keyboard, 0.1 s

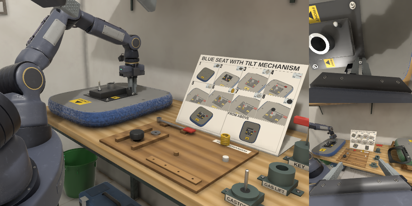R -61 -24 376, 43 41 80, 89 -5 -45, 110. L -104 306 1280, 0 100 0, 82 0 57, 8. Base. Camera 391, 0 28 96, 100 0 0

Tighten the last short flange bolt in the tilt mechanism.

L> d1 e11 x8
